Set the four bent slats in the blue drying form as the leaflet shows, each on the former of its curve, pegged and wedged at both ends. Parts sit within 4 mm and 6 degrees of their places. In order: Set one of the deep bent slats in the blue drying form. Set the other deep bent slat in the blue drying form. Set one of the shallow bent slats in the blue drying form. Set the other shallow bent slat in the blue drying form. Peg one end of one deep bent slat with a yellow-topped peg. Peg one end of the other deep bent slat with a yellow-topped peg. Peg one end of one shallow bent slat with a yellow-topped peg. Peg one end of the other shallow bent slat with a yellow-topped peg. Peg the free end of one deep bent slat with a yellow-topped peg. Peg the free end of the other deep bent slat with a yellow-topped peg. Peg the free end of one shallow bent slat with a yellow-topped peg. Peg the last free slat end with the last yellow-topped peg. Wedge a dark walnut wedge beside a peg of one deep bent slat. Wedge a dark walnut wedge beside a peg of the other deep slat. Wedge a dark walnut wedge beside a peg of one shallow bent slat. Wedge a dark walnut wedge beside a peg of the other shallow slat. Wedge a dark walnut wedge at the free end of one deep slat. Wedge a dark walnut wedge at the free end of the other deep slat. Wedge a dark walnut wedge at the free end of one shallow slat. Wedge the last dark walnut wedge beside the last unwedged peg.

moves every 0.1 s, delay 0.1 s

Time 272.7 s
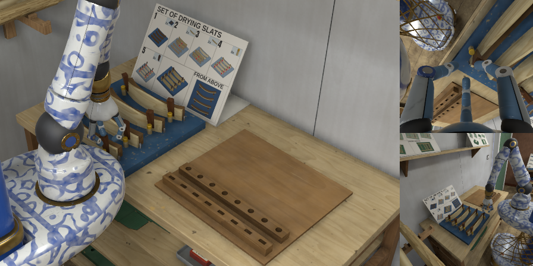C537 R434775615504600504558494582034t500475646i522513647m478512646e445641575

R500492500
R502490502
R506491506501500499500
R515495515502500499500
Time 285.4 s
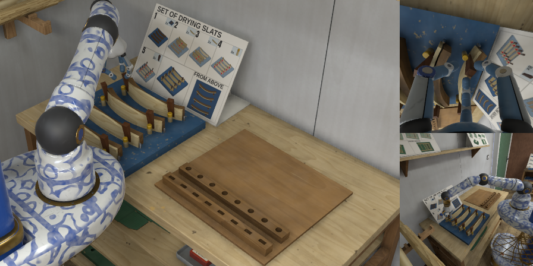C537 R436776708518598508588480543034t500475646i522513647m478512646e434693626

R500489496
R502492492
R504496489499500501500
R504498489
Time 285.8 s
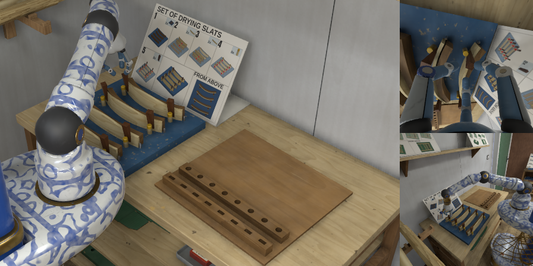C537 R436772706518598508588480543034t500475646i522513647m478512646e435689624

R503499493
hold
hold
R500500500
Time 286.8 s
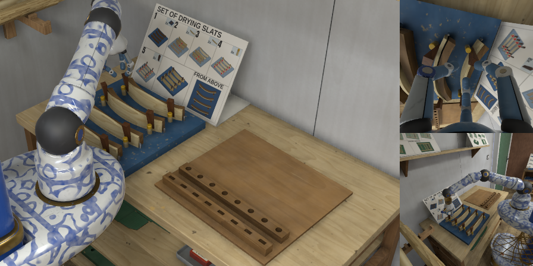C537 R437772705517598507588481543034t500475646i522513647m478512646e437688623

R499508506
R501512502
R501514500
R501512500
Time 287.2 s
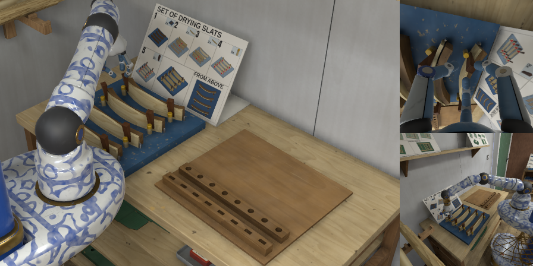C537 R436776707517598507588481543034t500475646i522513647m478512646e435693625

R500508501
R500503502
R500500502
R500499502
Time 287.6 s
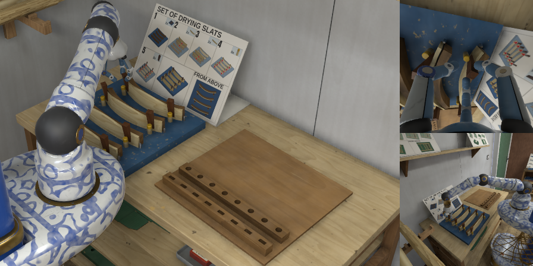C537 R436779708518598507588481543034t500475646i522513647m478512646e434695626

R499500501
R499500501
R499500502
hold
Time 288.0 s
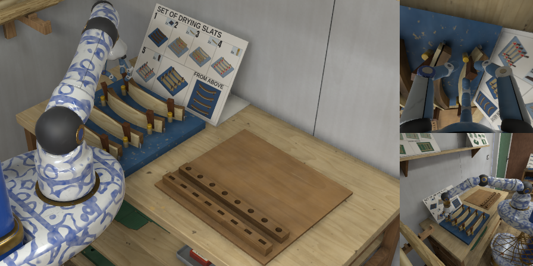C537 R436779709518598507588481543034t500475646i522513647m478512646e434696626

hold
hold
hold
R501499498
R501498497
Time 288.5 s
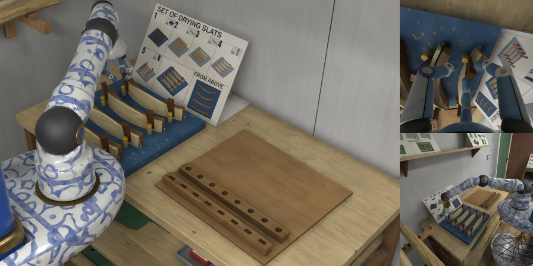C537 R436779709518598507588481543034t500475646i522513647m478512646e433697627

R501494498
R499489499e503495498
R499485499
R499486498
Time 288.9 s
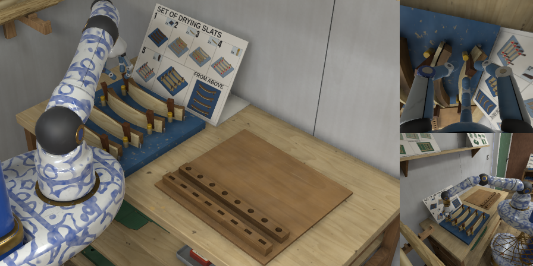C537 R436777708518598507588481543034t500475646i522513647m478512646e434694626

R500489496
R502492493
R504495489
R505498488
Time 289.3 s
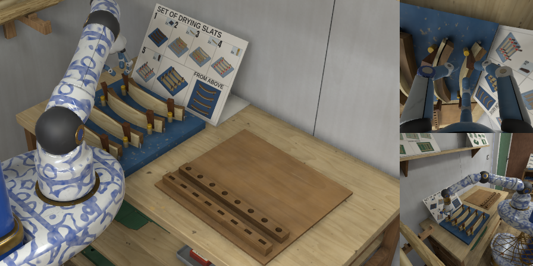C537 R436772706518598507588481543034t500475646i522513647m478512646e436690624

R503499492
R501499497500500500500
hold
R500500500
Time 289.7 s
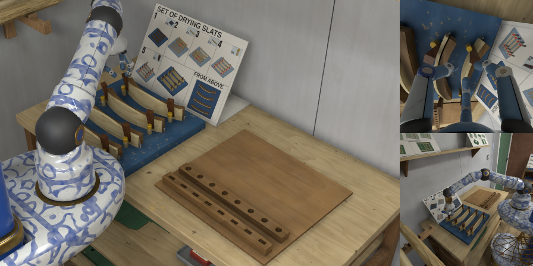C537 R437772703518598507588481543034t500475646i522513647m478512646e438686622

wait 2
R501503499
R503506498
R503508498
R503508498
R501506499
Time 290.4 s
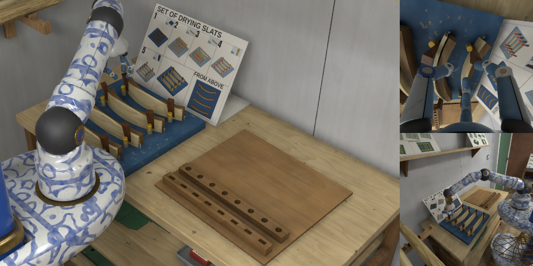C537 R438774703518598507588481543034t500475646i522513647m478512646e439686622

R500503501
hold
R500502501
hold
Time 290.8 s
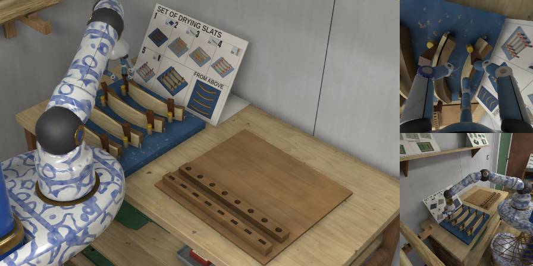C537 R438776703518598507588481543034t500475646i522513647m478512646e439687623

hold
hold
R500495500
R499491500
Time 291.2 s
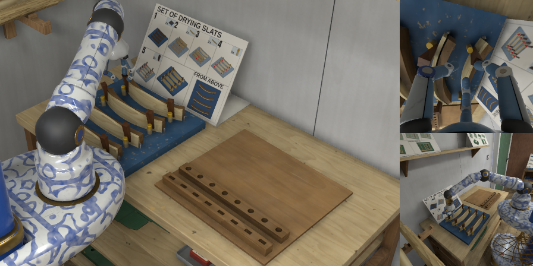C537 R438776703518598507588481543034t500475646i522513647m478512646e439688623

R497489498
R493490493
R484494484
R474497474e499475489
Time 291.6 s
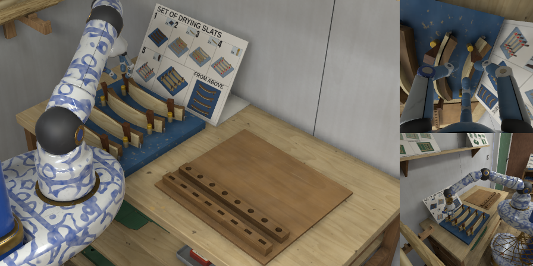C537 R437773702518598507588481543034t500475646i522513647m478512646e438684621

R469499469e497474487
R470499470
R476500477
R485500485
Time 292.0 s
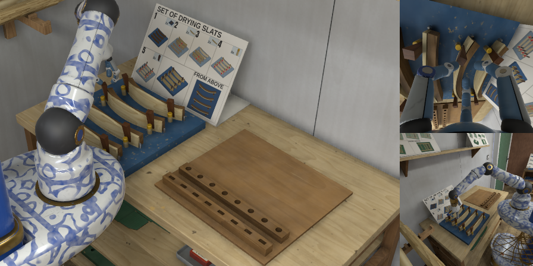C537 R425772690518598508588481543034t500475646i522513647m478512646e436674617

R494500493
hold
hold
hold
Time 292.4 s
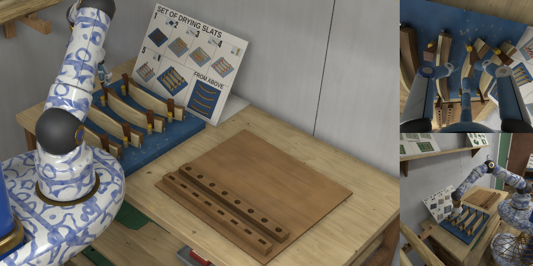C537 R421772687518598507588481543034t500475646i522513647m478512646e435671615

hold
R499500503
R497500507
R497500509
R498502508
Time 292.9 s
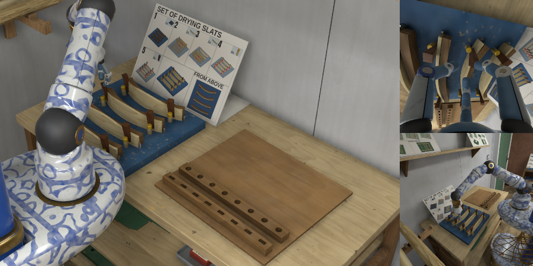C537 R421772688518598507588481543034t500475646i522513647m478512646e434672616

R499506505
R500511502
R501513501
R502513501
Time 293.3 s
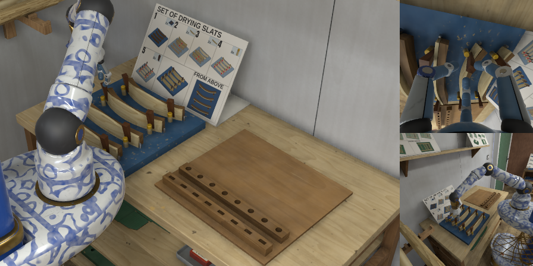C537 R420775690518598507588481543034t500475646i522513647m478512646e434675618

R500508501
R499503502
R499500502
hold
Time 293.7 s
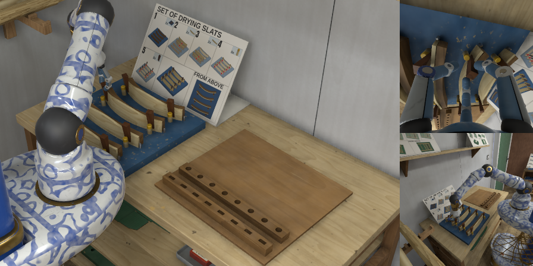C537 R421778691518598507588481543034t500475646i522513647m478512646e433677619

R499499502
R499499502
R499500502
hold
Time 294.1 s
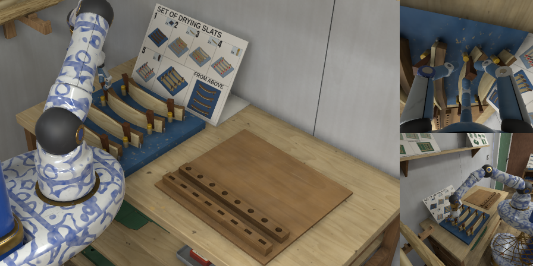C537 R420778692518598507588481543034t500475646i522513647m478512646e433678620

R500499501
hold
R500500500
hold
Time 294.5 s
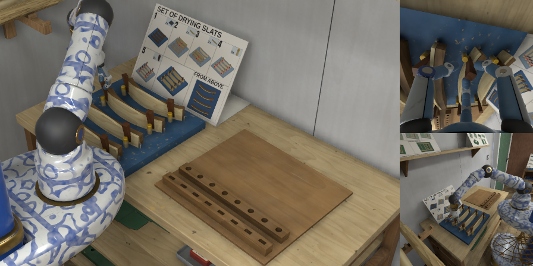C537 R420778692518598507588481543034t500475646i522513647m478512646e433678620

hold
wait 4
R501500498
R501499497
R500493498
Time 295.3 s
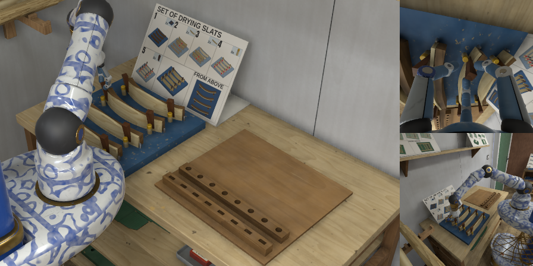C537 R420778692518598507588481543034t500475646i522513647m478512646e433678620

R499488499
R499486499
R499487498
R501491495
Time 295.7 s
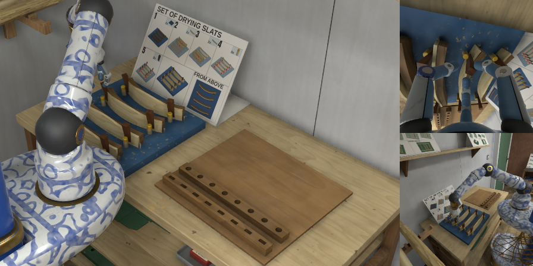C537 R420774691518598507588481543034t500475646i522513647m478512646e433675618

R503496492e507494495
R504499490
R505499490
R502498493
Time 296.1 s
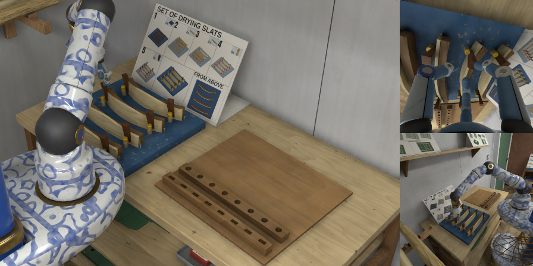C537 R421772689518598507588481543034t500475646i522513647m478512646e435673616

hold
hold
hold
hold
R501502499
